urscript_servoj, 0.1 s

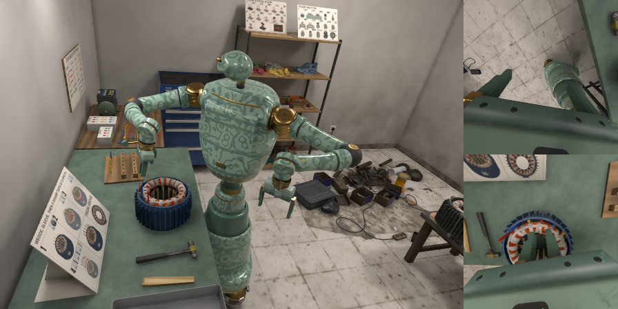R joints 77 46 -77 111 110 -118 136, 458 -219 1030, 13 -9 -99, -55 -83 0, 20. L joints 64 81 -64 128 119 -109 81, 338 359 1039, -1 -1 -100, 0 -100 1, 110. Torso joints 401. Base. Camera 1245 585 1772, -78 -38 -49, -49 86 11
servoj([1.3440, 0.8015, -1.3404, 1.9450, 1.9126, -2.0571, 2.3765]) # right
rq_move(209) # right
servoj([1.1089, 1.4161, -1.1137, 2.2336, 2.0779, -1.8948, 1.4097]) # left
rq_move(0) # left
set_torso([0.401])
set_base([0.000, 0.000, 0.0000])

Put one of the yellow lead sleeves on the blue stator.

servoj([1.2893, 1.0091, -1.3206, 2.1181, 1.8991, -2.0089, 2.3162]) # right
servoj([1.1090, 1.4154, -1.1138, 2.2330, 2.0778, -1.8958, 1.4104]) # left
